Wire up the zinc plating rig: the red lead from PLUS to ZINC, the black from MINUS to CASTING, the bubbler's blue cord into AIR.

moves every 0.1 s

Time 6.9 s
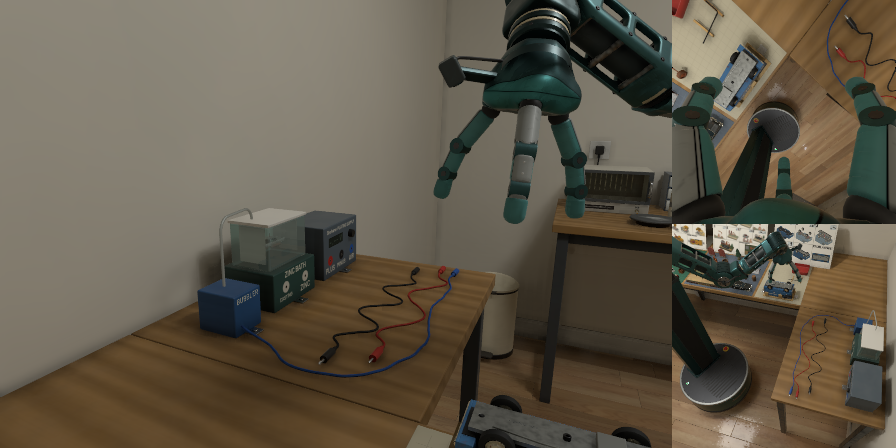C513 R547523370488599496530508595148t500416653i573542653m427542653e618496389

Rt500501500i499499500m501499500
Rt500503500i494497501m506497501
Rt500522506i482489505m518489505
Rt500527507i482489505m518489505
Rt500527505i482489503m518489503
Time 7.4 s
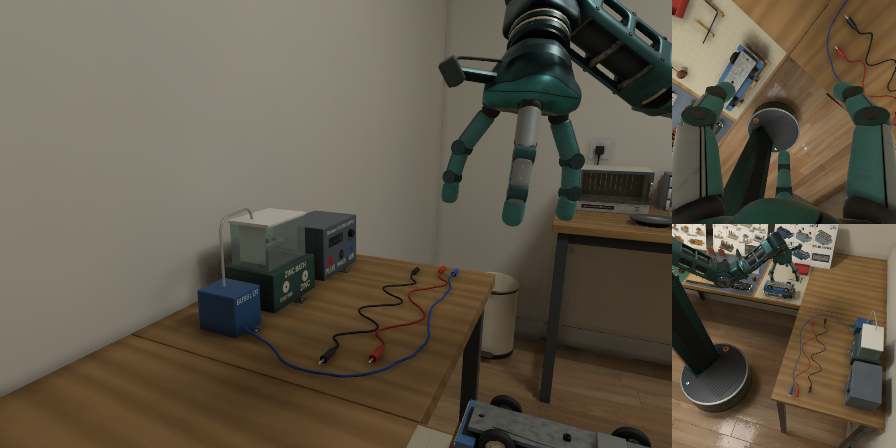C513 R547523370488599496530508595118t500434658i559534657m441534657e618496389

Rt500531501i481489502m519489502
Rt500534495i481489500m519489500
Rt500534492i482489499m518489499
Rt500532487i482490497m518490497
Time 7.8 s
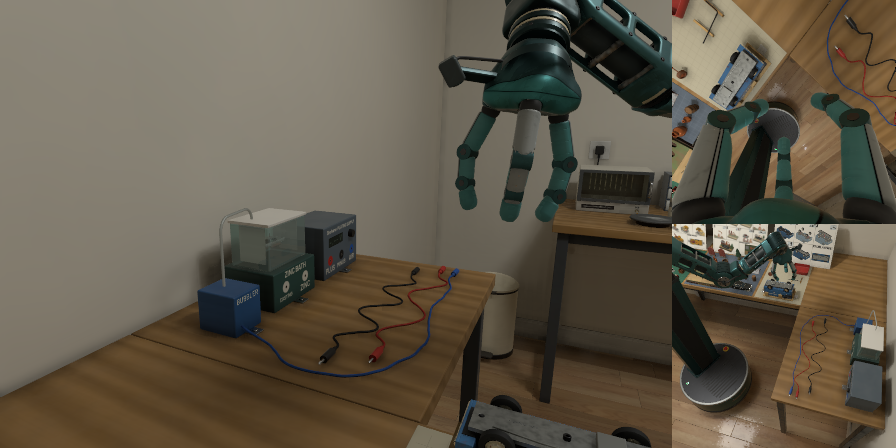C513 R547523370488599496530508595056t500475655i537521658m463521658e618496389

Rt500530483i483490496m517490496
Rt500527480i485491496m515491496
Rt500523479i488493497m512493497
Rt500518482
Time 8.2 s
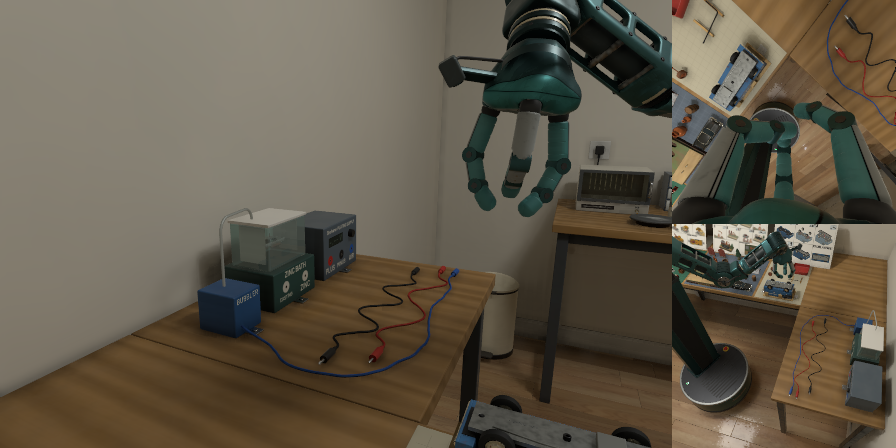C513 R547523370488599496530508595018t500511632i518510653m482510653e618496389

Rt500515484
R502494501501500505500t500512481
R505485504502499514500t500507488
R511482512507498521500t500503493
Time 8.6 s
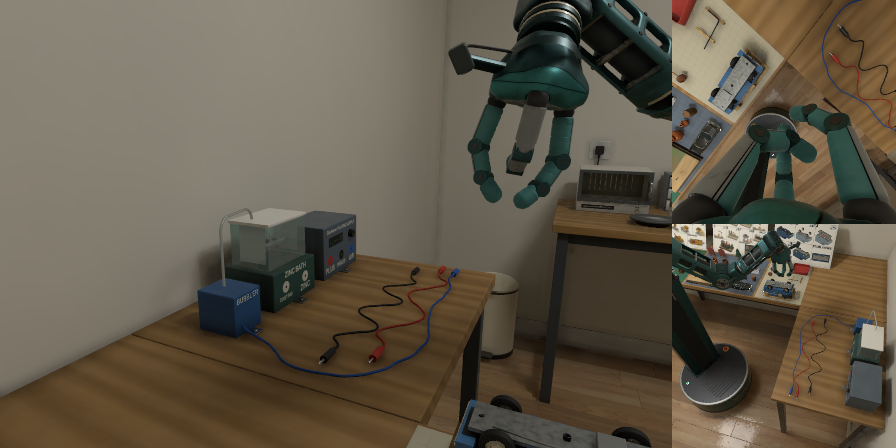C513 R547520371478597497528509596024t500528611i514508652m486508652e621499389

R516484524513498526500t500500496
R520491535519497525500t500500496
R522500544524497521500t500500496
R523506548528497516500t500500496
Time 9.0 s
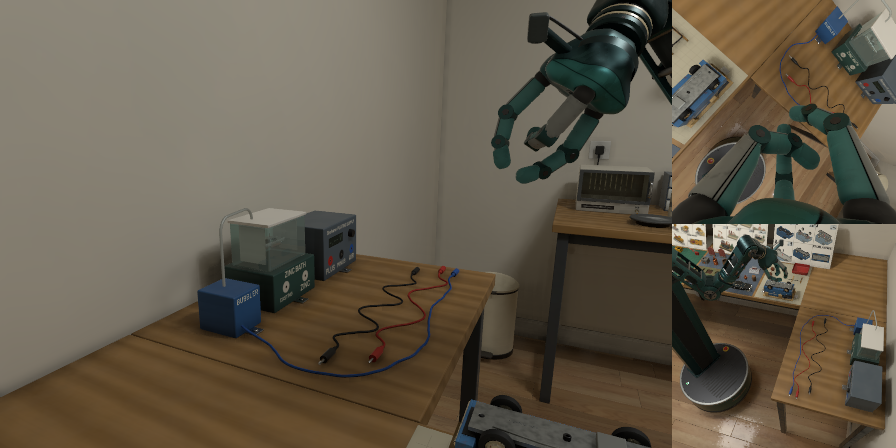C513 R553515383448584516523496597024t500528606i514508652m486508652e639512390

R524509549529497510500
R525511548529497505500
R527513547530497501500
R528514546530497498500t500500501
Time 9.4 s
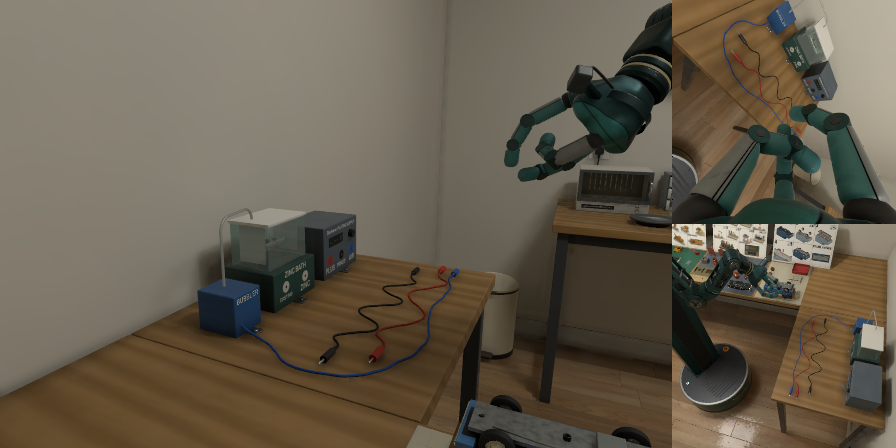C513 R566519407435560547520454586024t500529603i514508652m486508652e656519390

R529514546529496495500
R531515545529496491500t500501502
R532515543528495488500
R533516541527495484500t500501502
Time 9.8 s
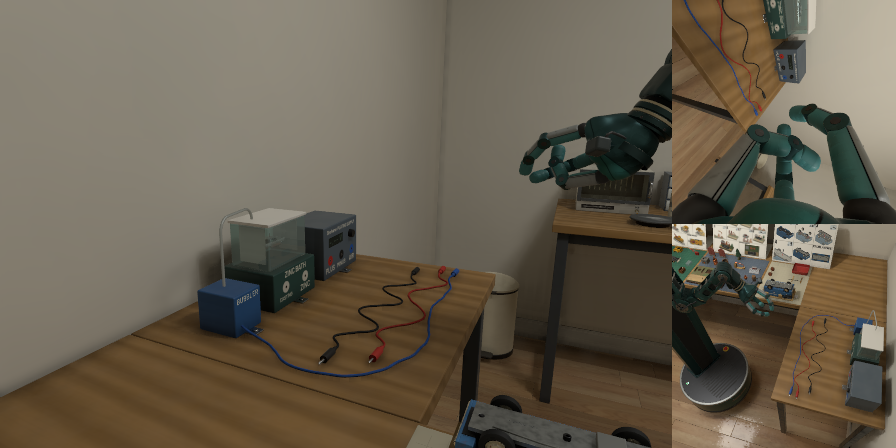C513 R579524427437543564507420560025t500529605i514508652m486508652e671522390

R535517541527495481500
R537518540525494479500t500500501
R538518538522494477500
R539518536520495474500
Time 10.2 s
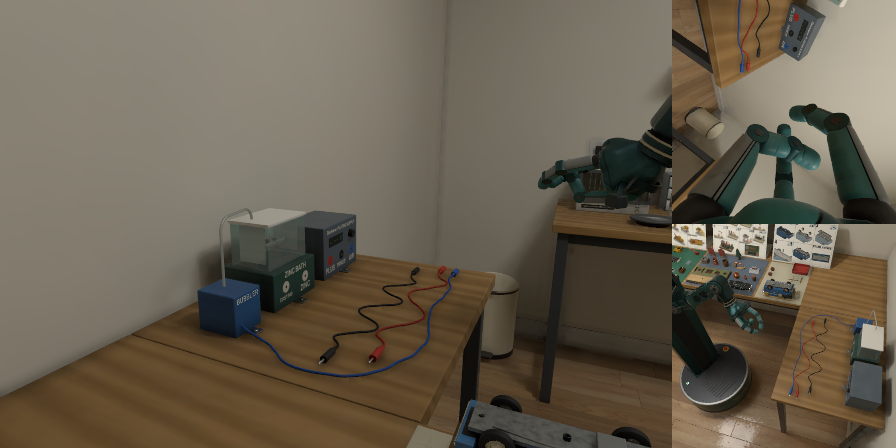C513 R596532445442536573475407526025t500530606i514508652m486508652e681523387

R539519534519495472500
R540521533516494470500
R541520531513495468500
R543520529510496467500
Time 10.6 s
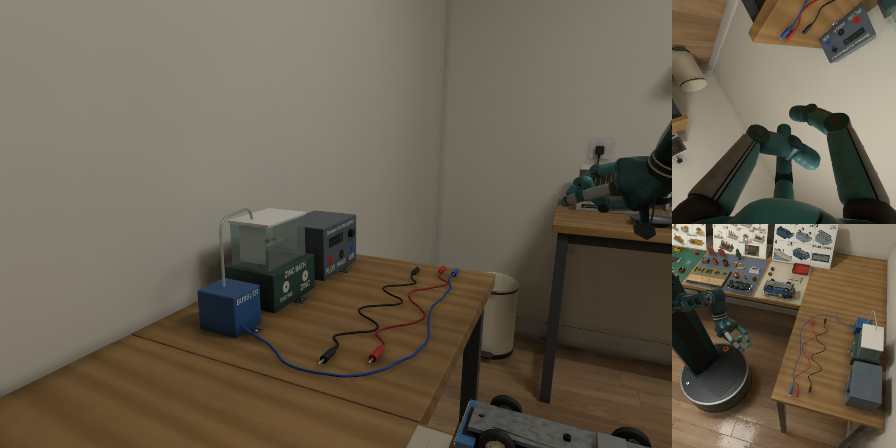C513 R614540459452541577435424500025t500530606i514508652m486508652e686522385

R543521528507496466500
R544520527504496464500
R545520525501497463500
R545519523498498463500
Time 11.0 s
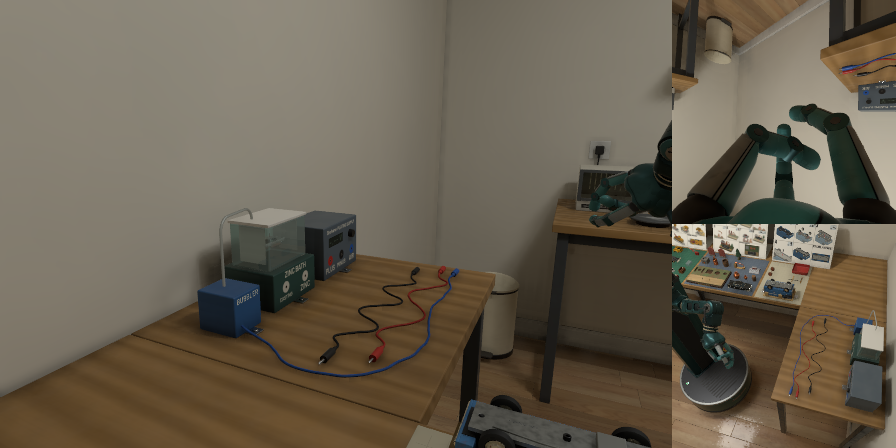C513 R634549470472557577406467490025t500530606i514508652m486508652e685522384

R546518522495499463500
R546517521492500462500
R545515519489500462500
R543513517486501463500
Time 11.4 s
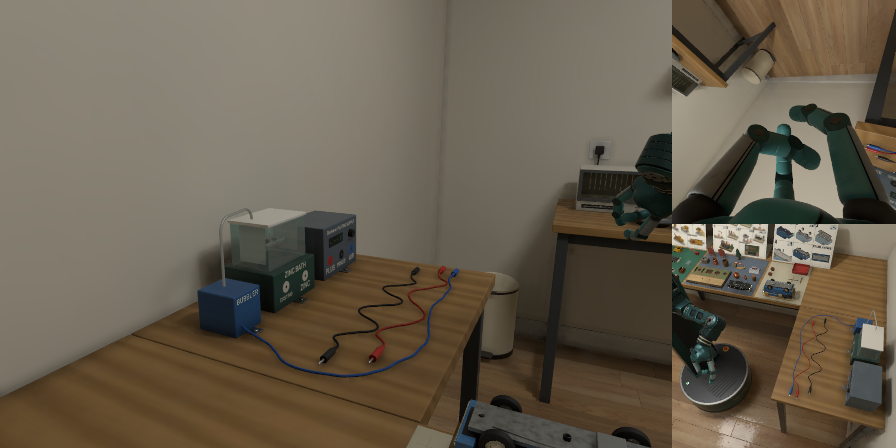C513 R653556478503571570402515489025t500530606i514508652m486508652e679523389

R540512515484502464500
R535510514481502466500
R532508513480502468500
R526505510481502472500
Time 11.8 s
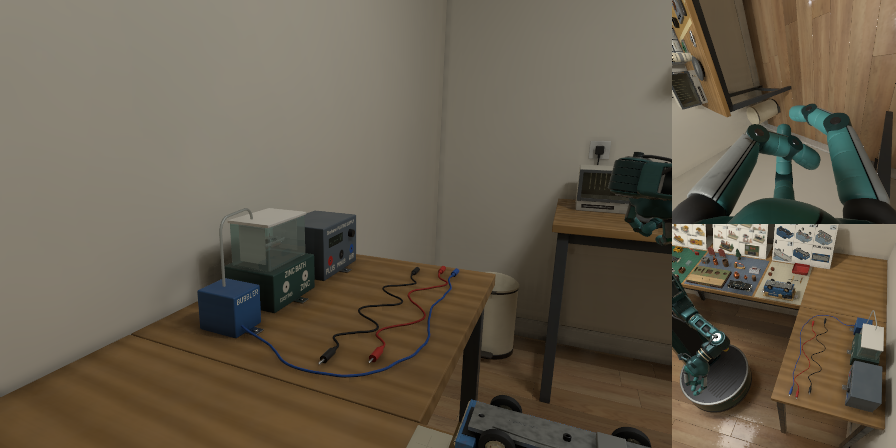C513 R673561484547575547425562477025t500529606i514508652m486508652e671521400

R518503507484502478500
R510501505490501487500
R503501502496500495500
hold
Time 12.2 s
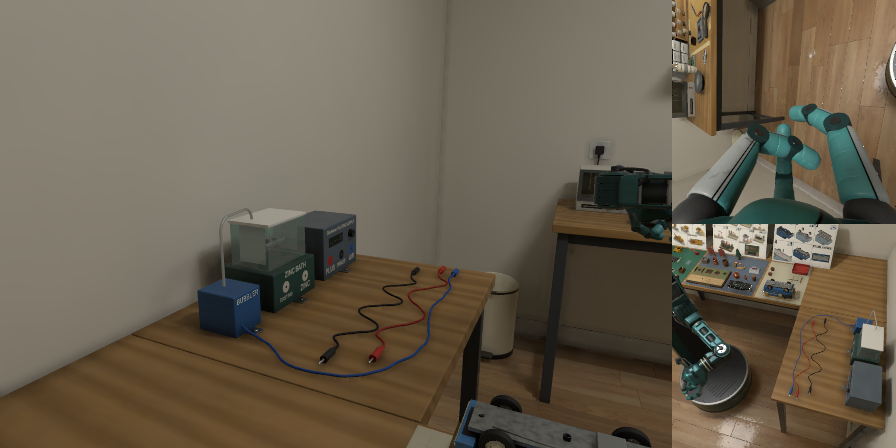C513 R679562486564569534439572467025t500530606i514508652m486508652e667519407

hold
hold
B503500504
B510500513
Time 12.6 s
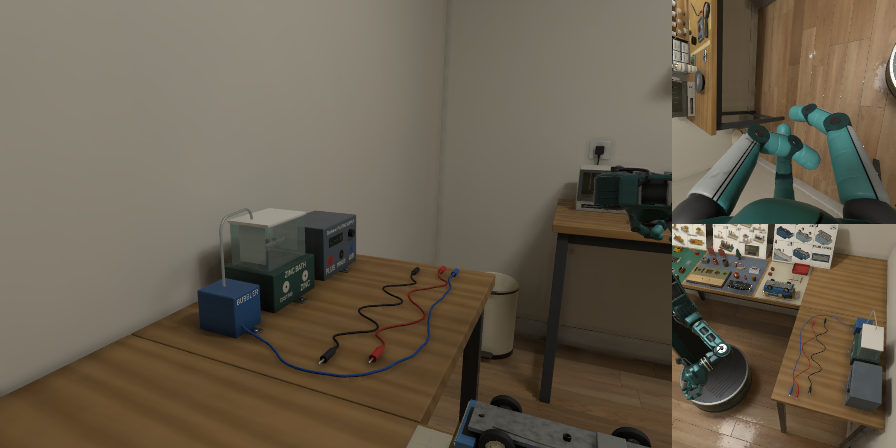C513 R679562485564569534439572467025t500529606i514508652m486508652e667519407

R500500501 B519500526
R498501502 B528501539
R496501502 B537502551
B544502560
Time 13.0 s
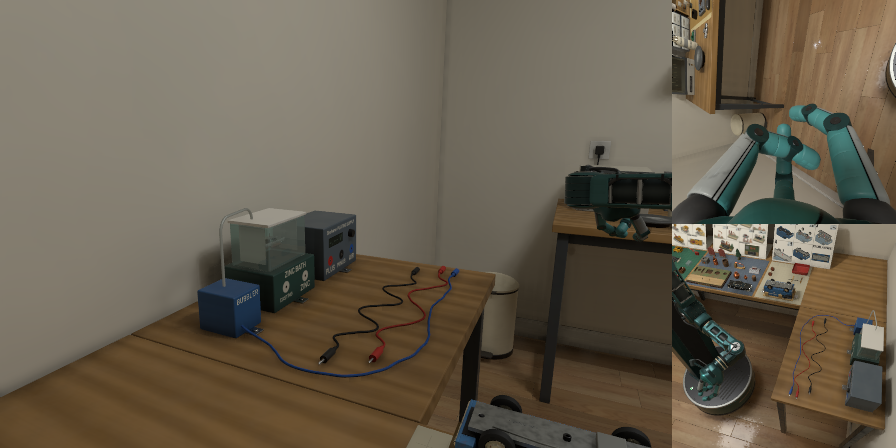C513 R658562492559569541443572460025t500530606i514508652m486508652e655519413

B549503565
B553503572
B555504574
B554504574
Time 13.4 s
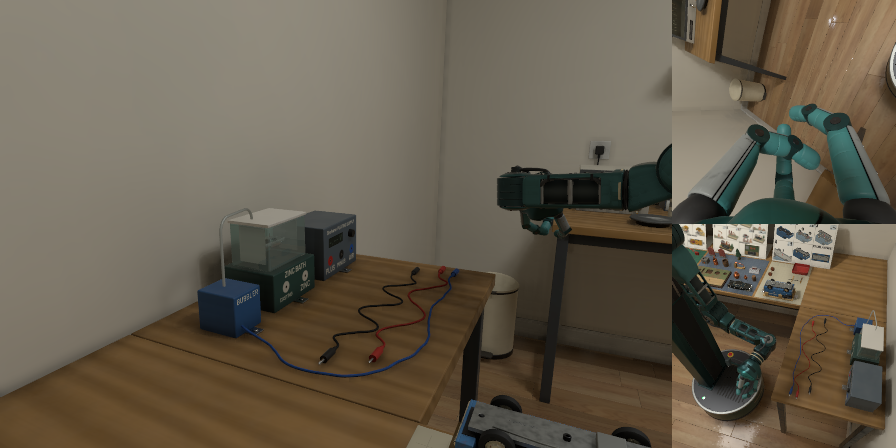C513 R622562498551569551452572451025t500530606i514508652m486508652e631519420

R499500499 B553504572
B550503567
B546503560
B539502552
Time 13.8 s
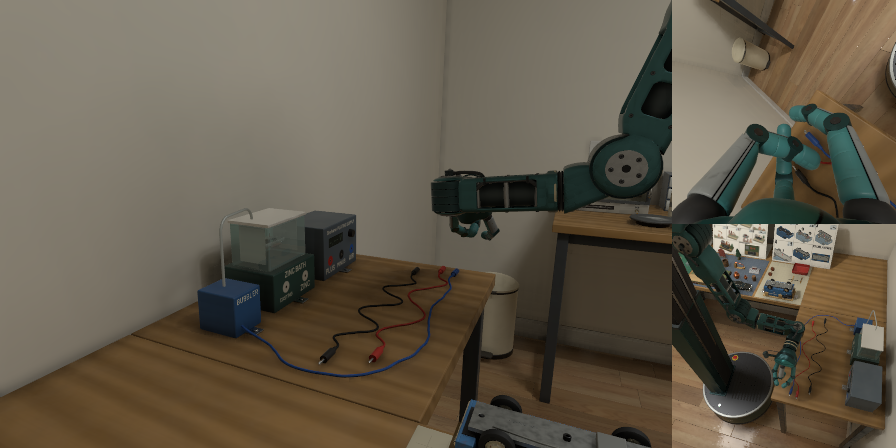C513 R576562495538569562465572441025t500530606i514508652m486508652e607519422

B531502541
R502499500 B522501529
B513501516
R504499501
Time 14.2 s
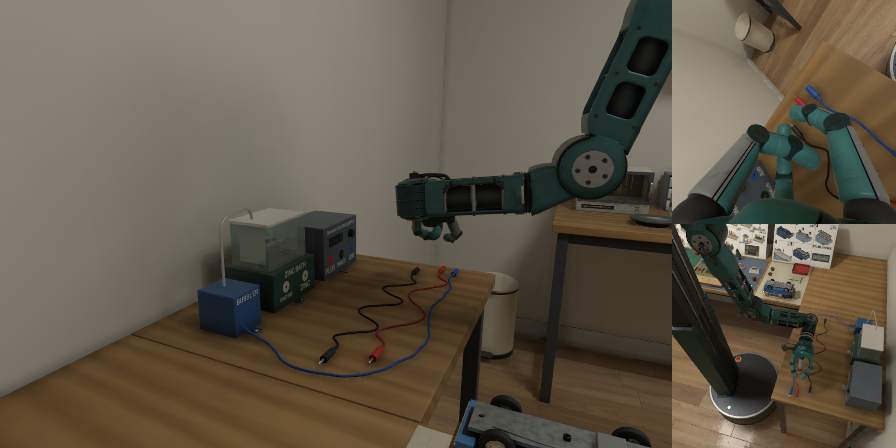C513 R558562491532569565471572438025t500530606i514508652m486508652e595519421

hold
hold
hold
hold
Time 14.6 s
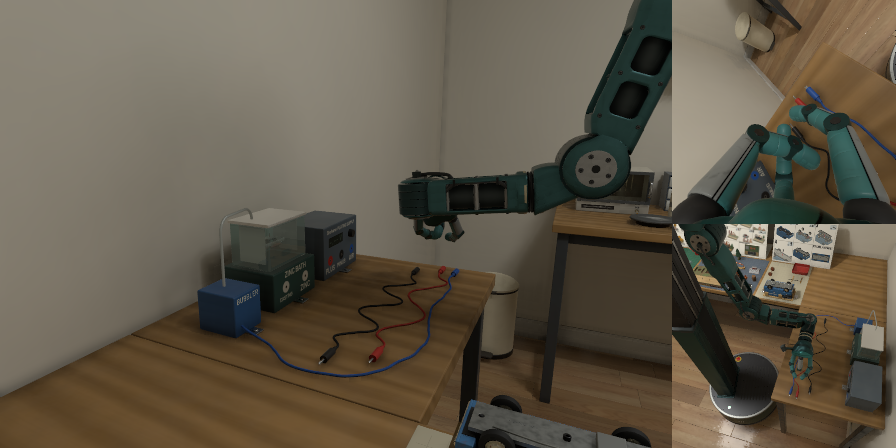C513 R559562491531569565470572438025t500530606i514508652m486508652e596519421

hold
hold
hold
B500500500
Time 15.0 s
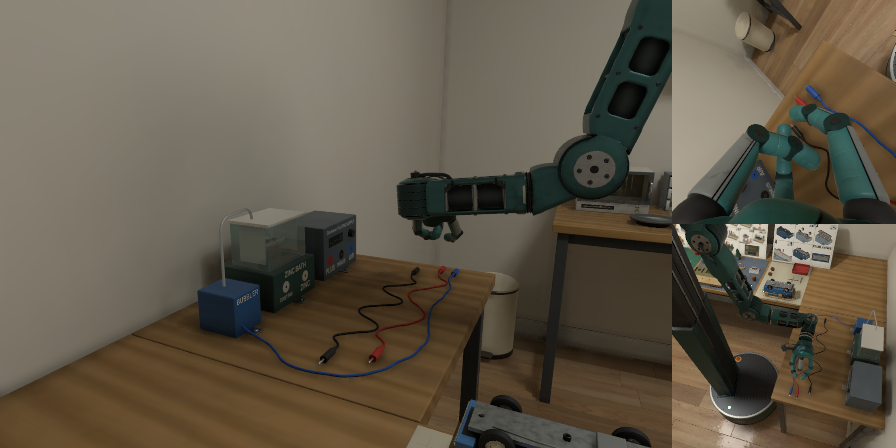C513 R558562491531569565471572437025t500530606i514508652m486508652e596519421

R500503500e500504500
R499511500e500511500
R500519500e500518500
R500524500e499520500
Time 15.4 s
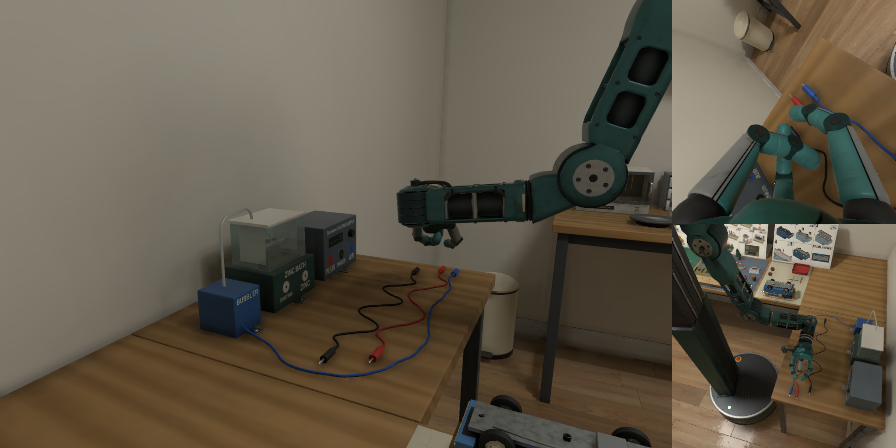C513 R558567491531569565471572437025t500529606i514508652m486508652e596524421

R500525500e499520500
R500523500e499520500
R500520500e500520500
R500518500e501520500
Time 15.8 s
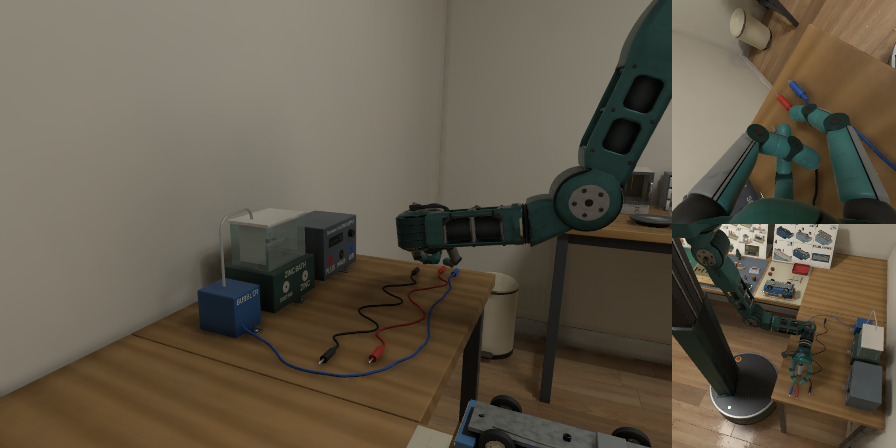C513 R558577491531569565471572438025t500530606i514508652m486508652e595532421

R500513500e502521499
R500506500
hold
hold
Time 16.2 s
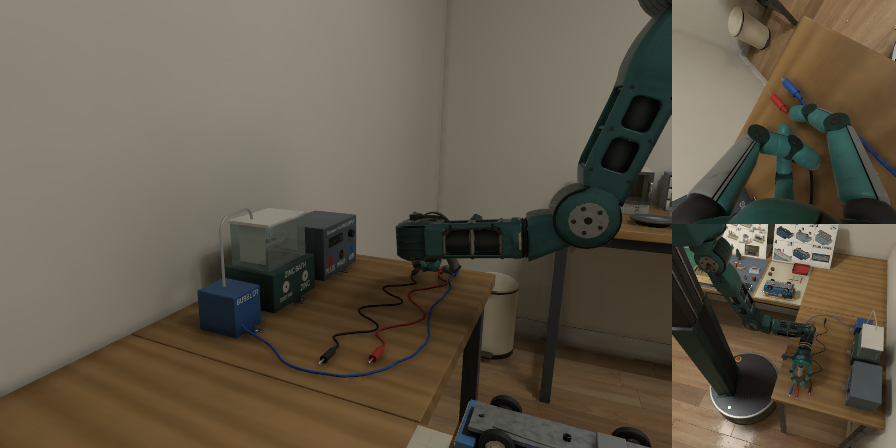C513 R558581491531569565471572438025t500530606i514508652m486508652e596538421

hold
hold
R502501508
R505503515
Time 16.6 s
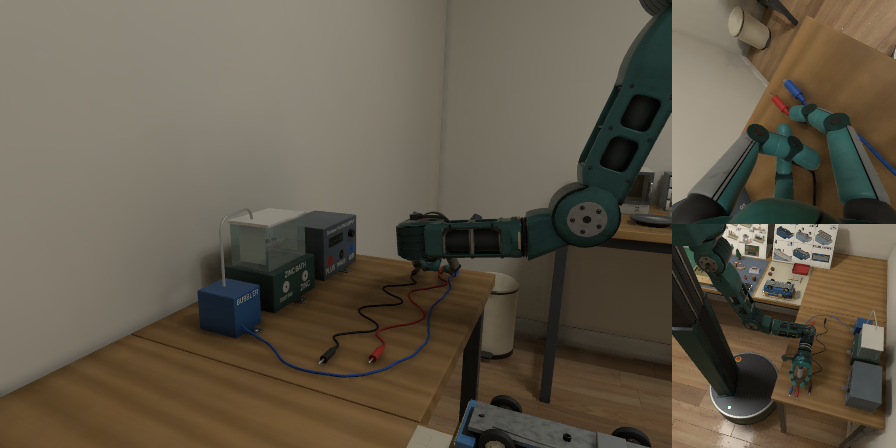C513 R559581493531569565471572438025t500530606i514508652m486508652e596538421

R505506515500501500500
R504509510
R502511506
R501510503
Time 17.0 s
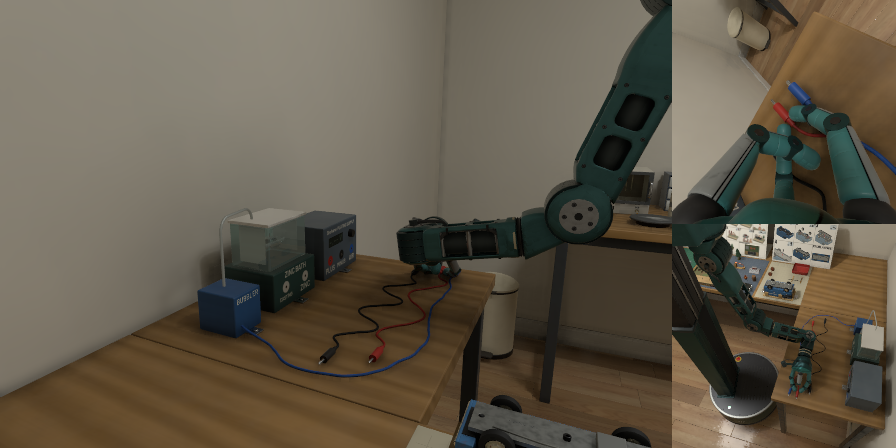C513 R561584497532569565470572438025t500530606i514508652m486508652e594537423

R501506501
hold
R501504500i501501501m499501501
Ri502501502m498501502
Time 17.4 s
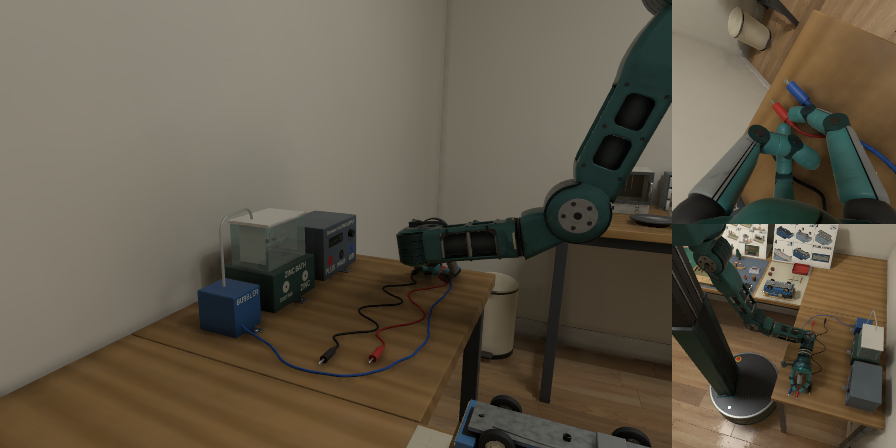C513 R560585497532569565470573438023t500529606i513507652m487507652e594537424

Ri492495499m508495499
Ri485491490m515491490
Ri486492490m514492490
Ri490495492m510495492
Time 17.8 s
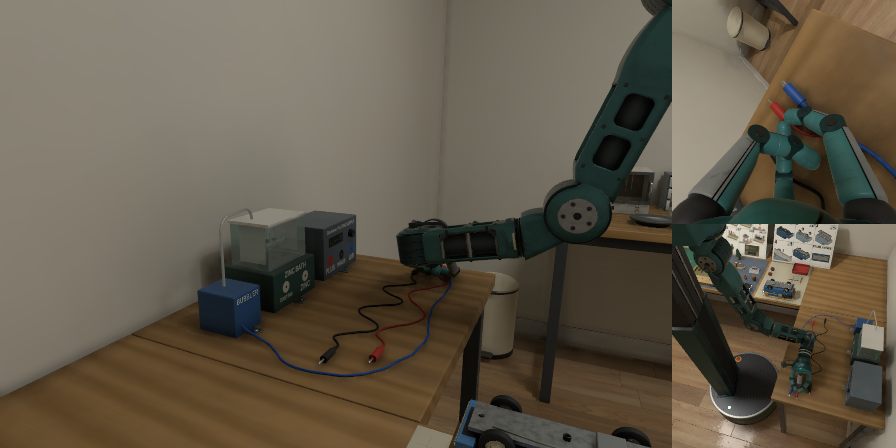C513 R561586497532569565470572438016t500530606i508505650m491505650e594537424

Ri491496495m509496495
Ri492496495m509496495
Rt500499498i492496496m509496496
hold
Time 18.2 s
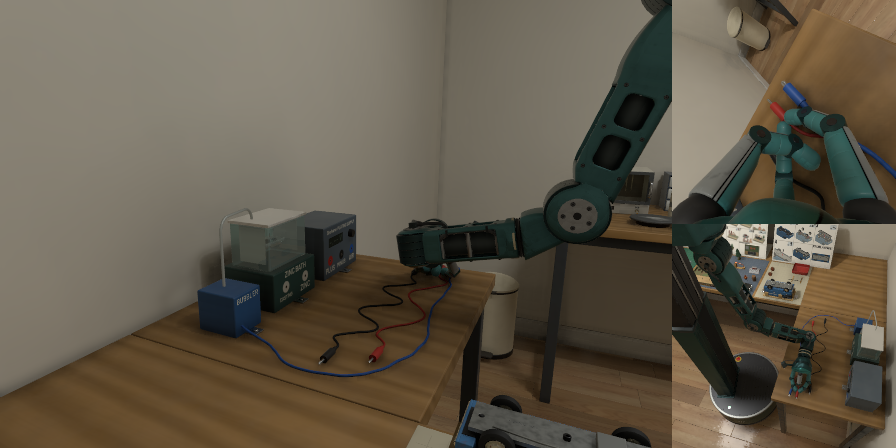C513 R561586497532569565470572438016t500529605i508505650m491505650e594537424

hold
hold
R500493500
R500484500
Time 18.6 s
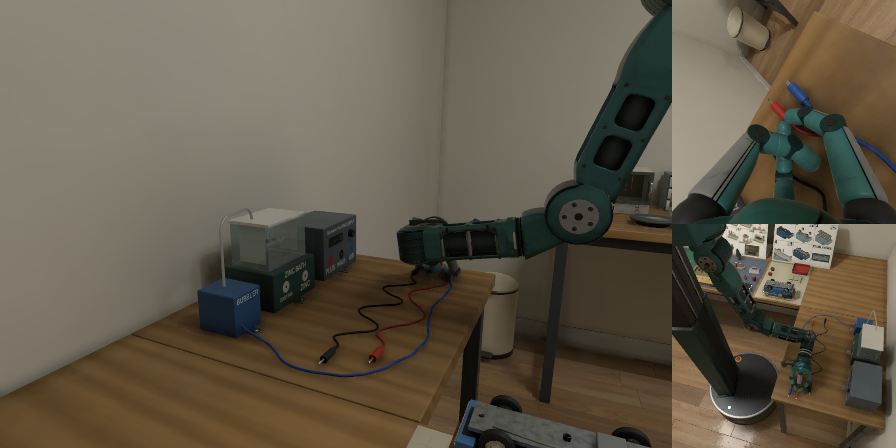C513 R560583497532569565470572438016t500529604i509505650m491505650e594537423

R500480500
R501482500
R501489500
hold
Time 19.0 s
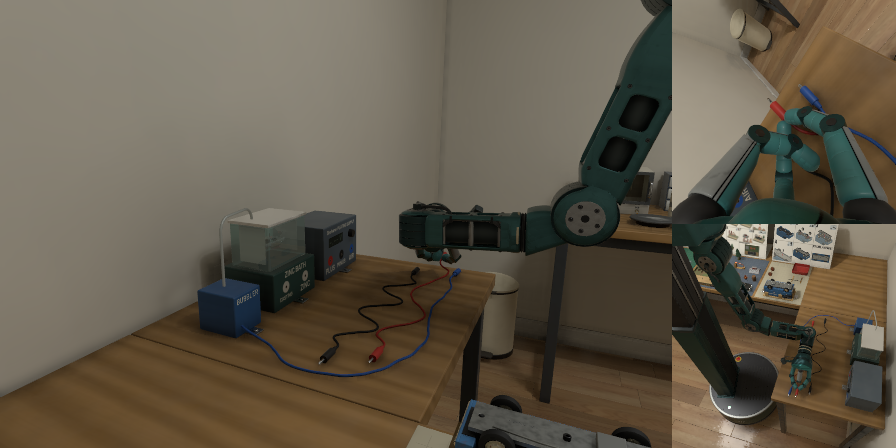C513 R561577497532569565470572438015t500528605i508505650m492505650e596538423

hold
Rt500500499
hold
R499499500501499501500
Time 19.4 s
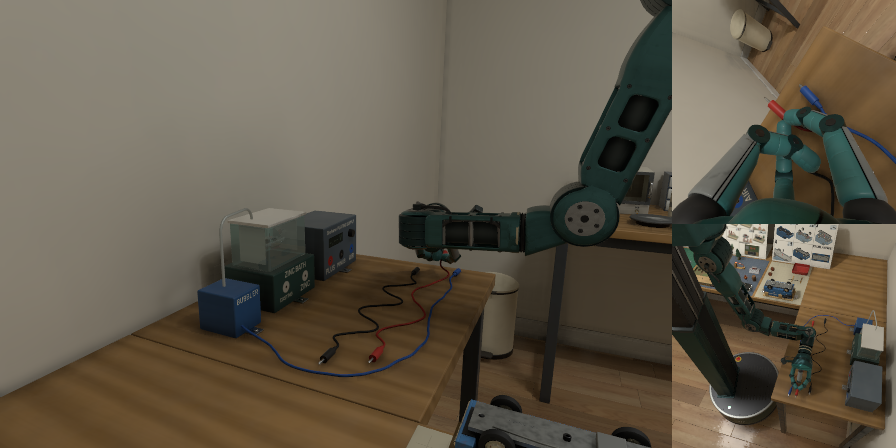C513 R561577498532569565470572438014t500528604i508504650m492504650e596538423

R495494502504493504500
R489488505508486506500t500501501
R482486507511479507500t500501502
R475486508513473507500
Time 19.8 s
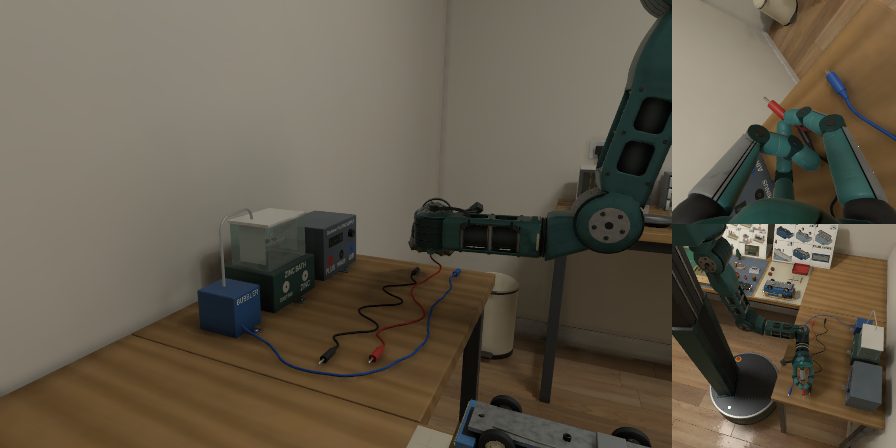C513 R554572500508562578478578441015t500529605i508504650m492504650e603540419

R470487506512469505500
R466488502510466504500
R463490497508465503500
R462493492505464501500
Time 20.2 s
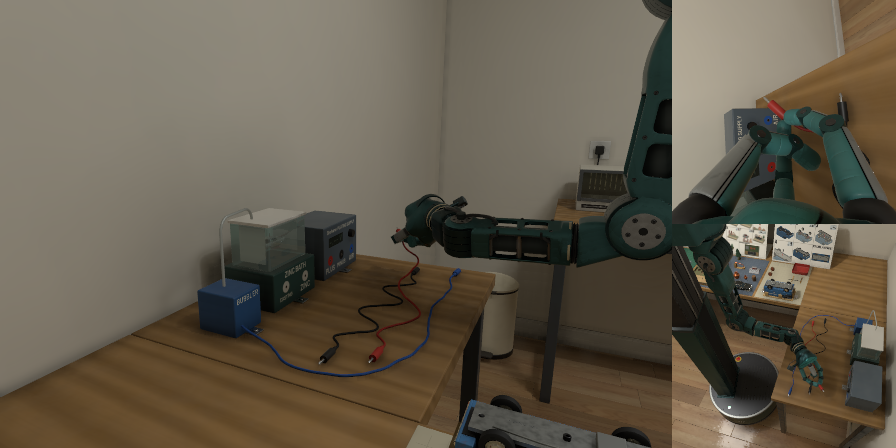C513 R537567501465550579503585447015t500530605i508504650m492504650e614541415

R462498486501464498500
R464503481497465495500
R467509478494466492500
R471515477491468489500
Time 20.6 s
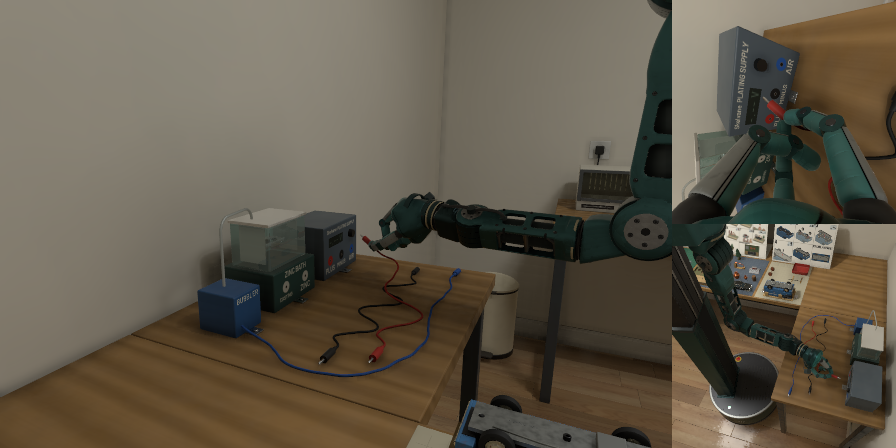C513 R521570492436559549537580452015t500530605i508504650m493504650e616541414

R477517480490474488500
R480514486492479489500
R485511493494486492500
R490507499496493495500
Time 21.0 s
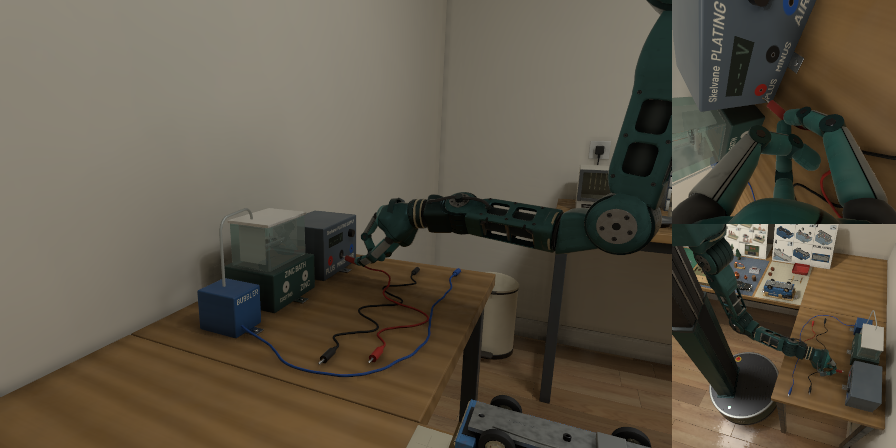C513 R514575486435572526559569457015t500529606i508504650m493504650e610540420

R493503501498497498500
R495501502499499499500
hold
hold
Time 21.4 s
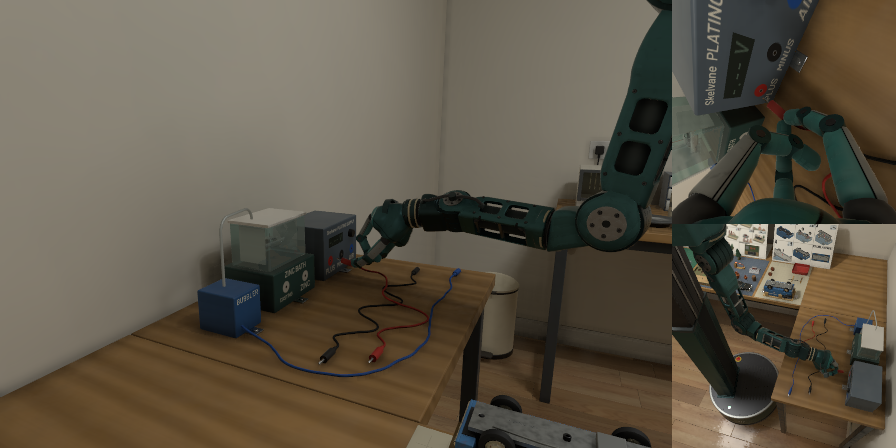C513 R512577486436574522562566457015t500530605i508504650m493504650e608540422

hold
R506505496505499501500
R512510491510499501500
R514513490511500501500
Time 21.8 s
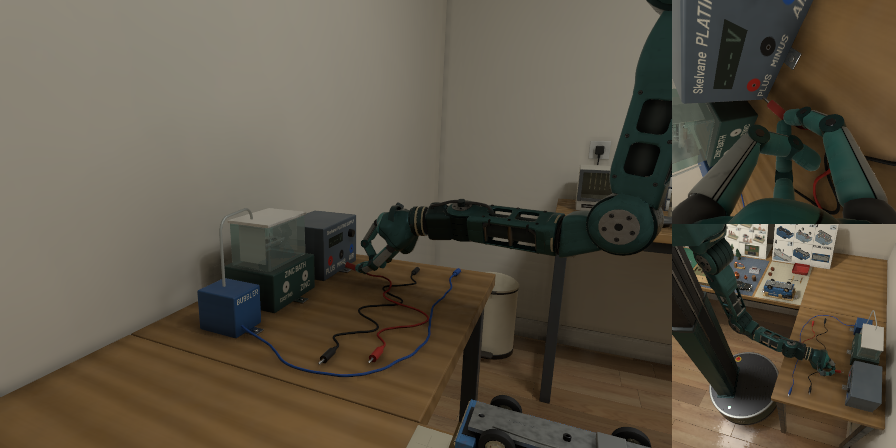C513 R515579484435571529561570464015t500530605i508504650m493504650e611541419

R512513493509500501500
R507513497505500500500
R502511500
R500507501
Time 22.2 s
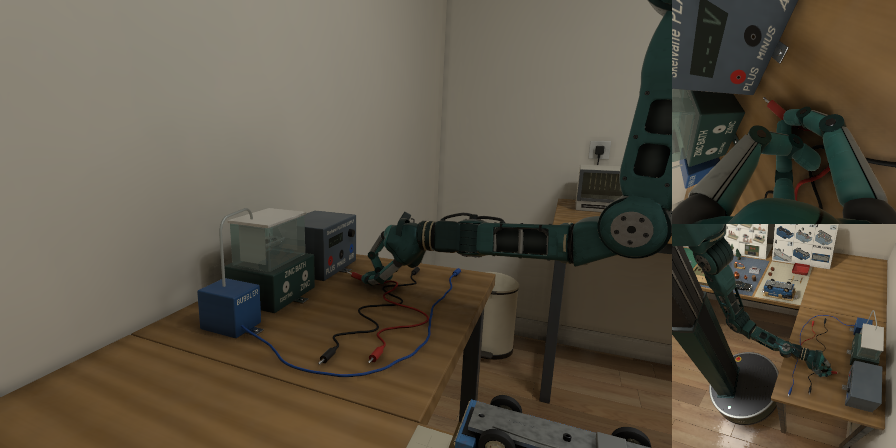C513 R517584483435569533561573468015t500530605i508504650m493504650e614541416

hold
hold
hold
Ri508504499m492504499
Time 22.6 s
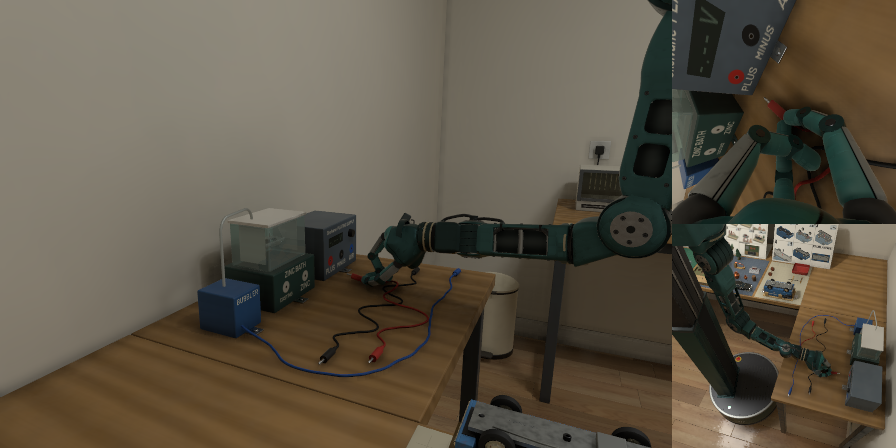C513 R517585483435569533561573468015t500530605i507504650m492504650e614541417

hold
Rt500500501
Ri505503502m495503502
Ri501501503m499501503
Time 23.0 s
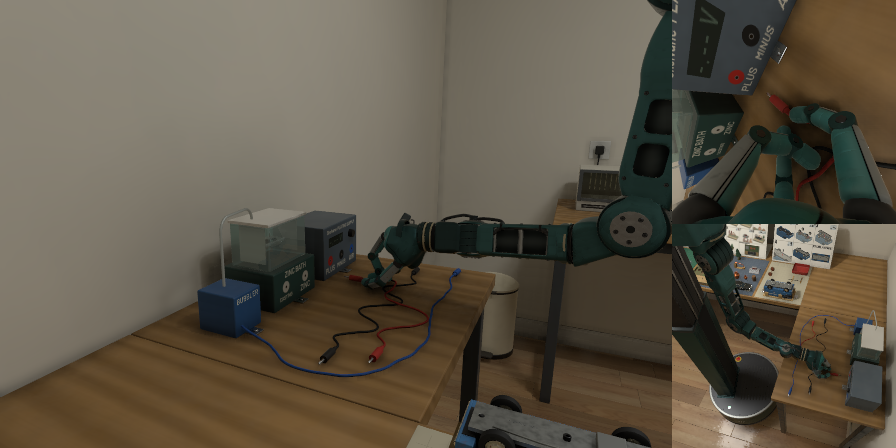C513 R517585483435569533561573468027t500529606i515509649m485509650e614541417

Rt500499498i499500503m501500503
hold
hold
Rt500500499
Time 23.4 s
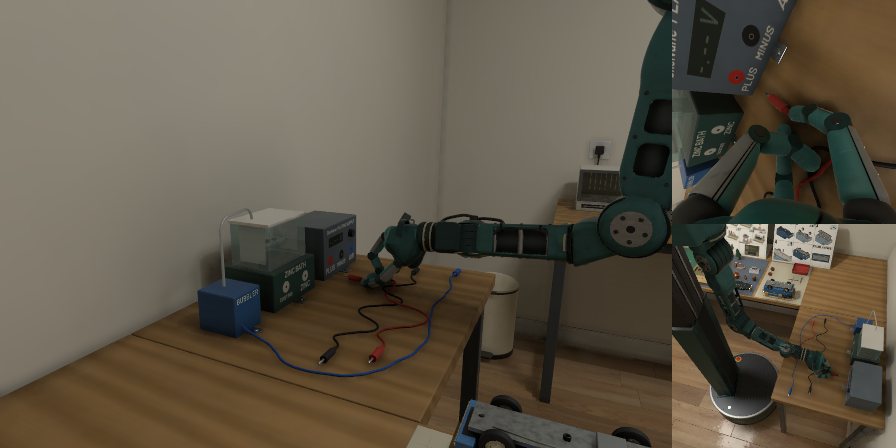C513 R517585483435569533561573468024t500529604i514508652m486508652e614541417

Ri500500501
Rt500500501
hold
Rt500501502
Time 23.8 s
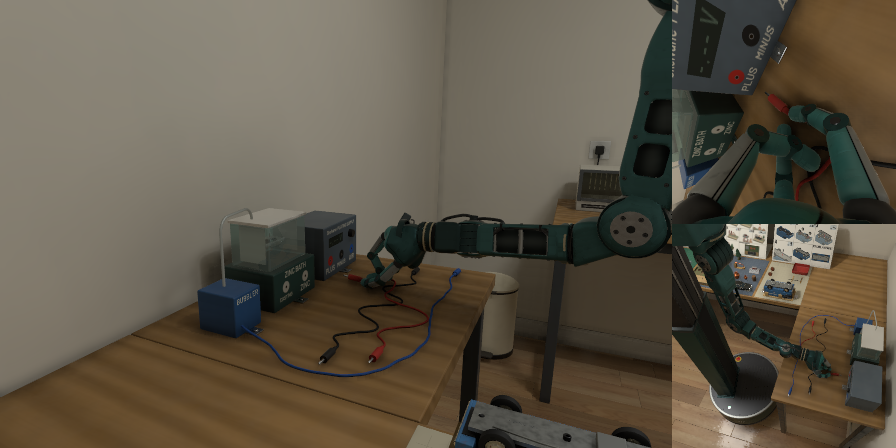C513 R517585483435569533561573468024t500529605i514508652m486508652e614541417

Rt500501502
R500499500
R501493501500498500500
R502489503500495500500
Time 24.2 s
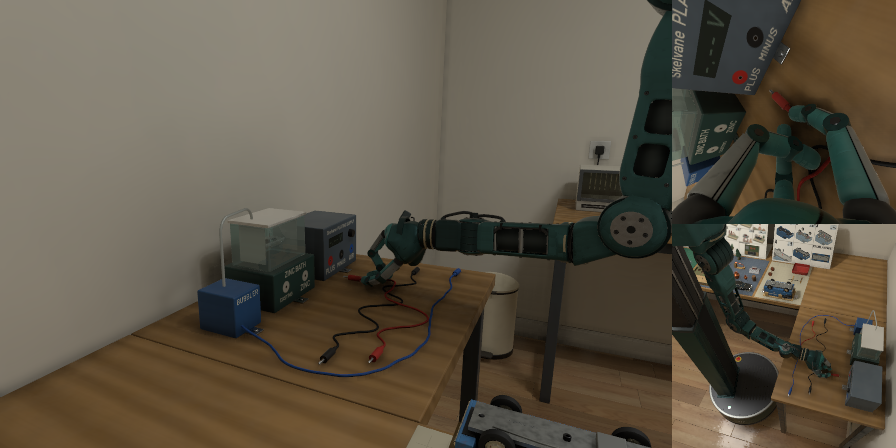C513 R518583483435569532562573470025t500530607i514508653m486508652e614541416

R504491505500494500500
R504495505500494500500
R503499503500496500500
R501500501500498500500
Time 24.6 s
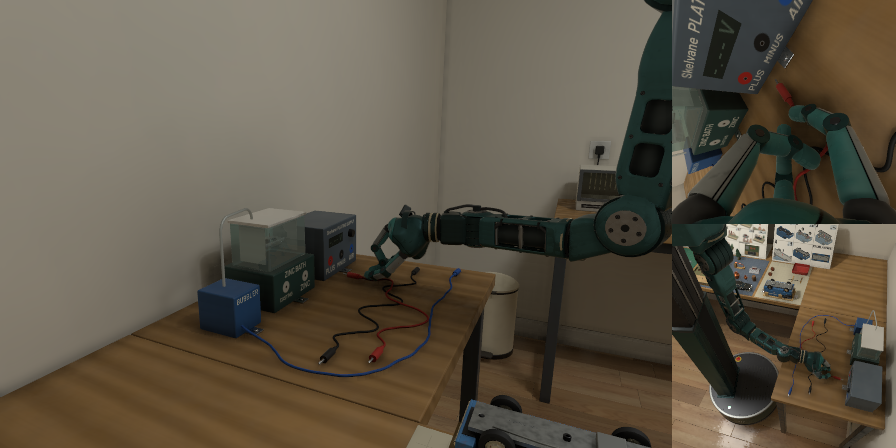C513 R519581485433569527564573474025t500530607i514508653m486508652e614541418

hold
hold
R494500507500504501500
R489501513501508502500
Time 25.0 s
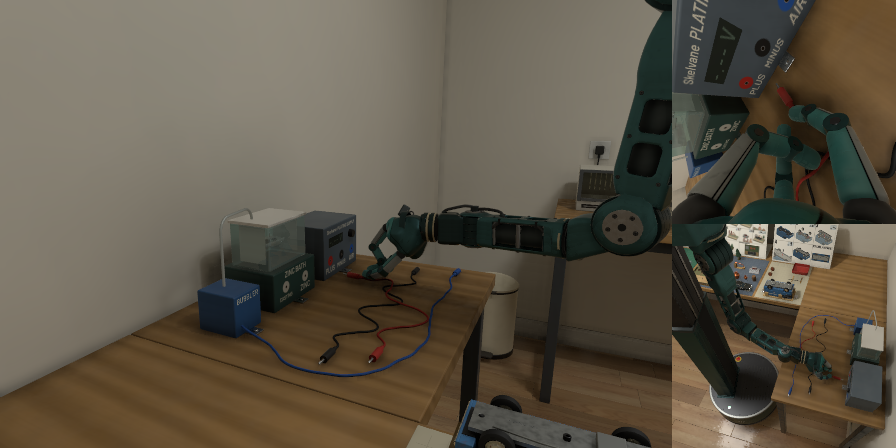C513 R517581487433568530562573472025t500530607i514508653m486508652e613541418

R489505512501507502500
R493510508500504501500
R496511505500502500500
R498510502
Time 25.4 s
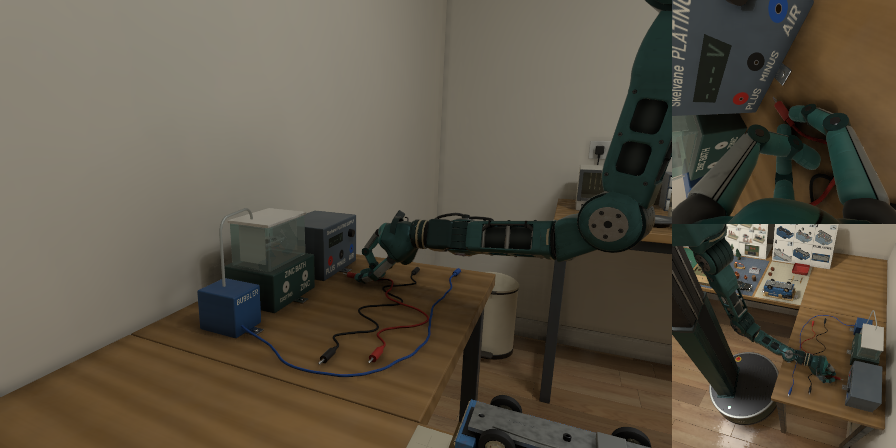C513 R514585490434567534559574469025t500530607i514508653m486508652e609540421

R499506500
R500504500m500500501
Ri502501501
Ri503502501m499501502
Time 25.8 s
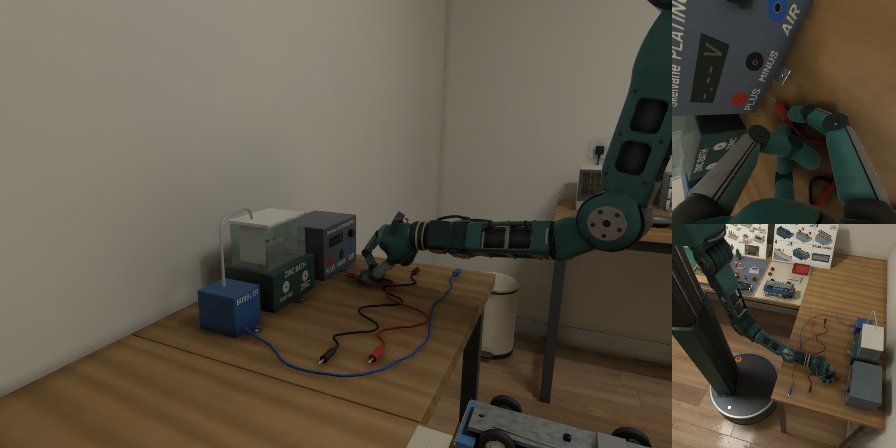C513 R514585490433567534559575470023t500530607i513507652m487507652e608540422

Ri504502502m498501503
Ri505503502m496502503
Rm495503502
hold
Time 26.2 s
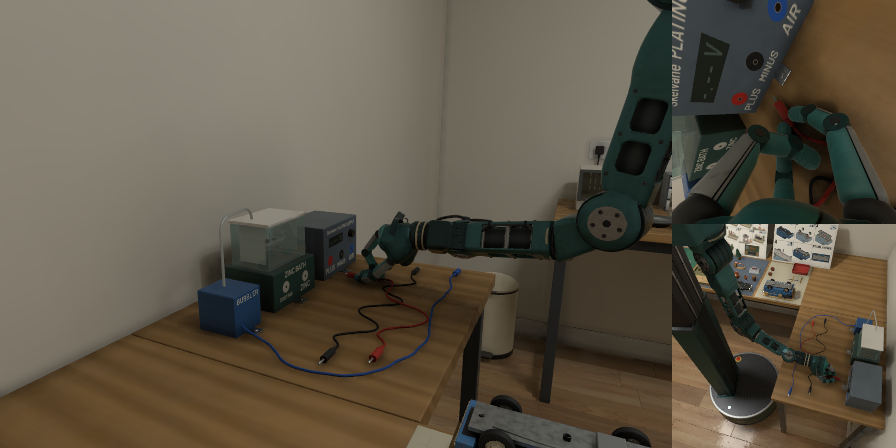C513 R514585490433566534559575470023t500530607i513508652m488507653e608540422

Ri491495498m508495497
Ri485491491m516491491
Rt500499499
Rt500499498i490495493m511494493
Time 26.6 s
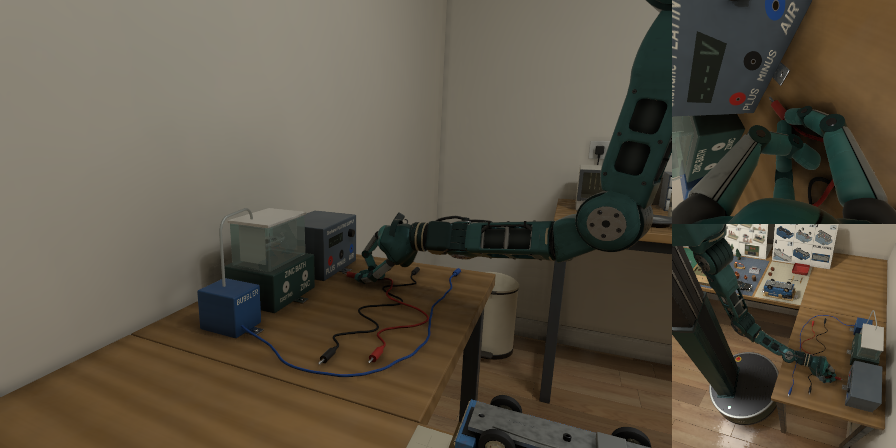C513 R514586490434567534559574469016t500529606i509505650m492505651e608540422

Ri491496494m510495494
Rm510495494
Rm509496494
hold
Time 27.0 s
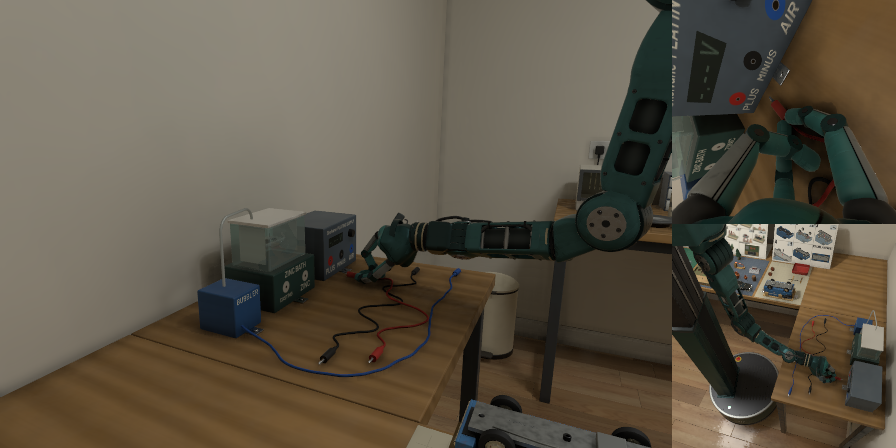C513 R514586490434567534559574469016t500529605i509505650m492505651e608540422

hold
hold
hold
R500492500
R500483500
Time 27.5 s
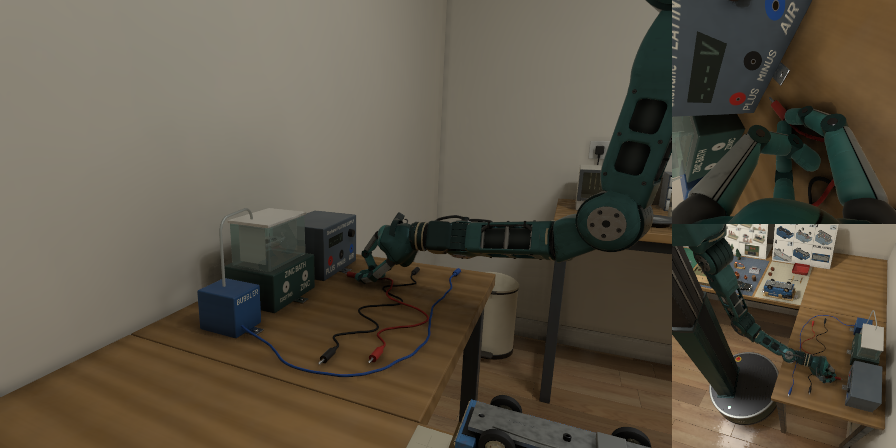C513 R514585490434567534560574469016t500529605i509505650m492505651e609540422

R500479500
R501482500
R501489500
R500496500
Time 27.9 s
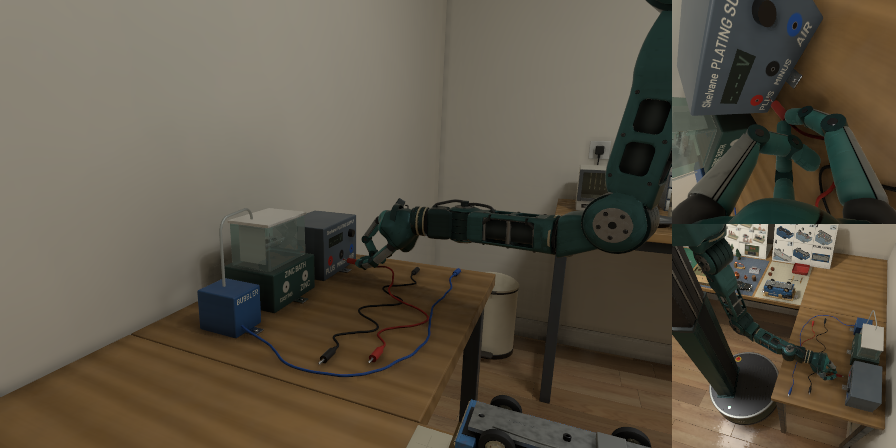C513 R514577490434567533560574469016t500529605i509505650m492505651e610540420

hold
hold
hold
R498498496497499501500
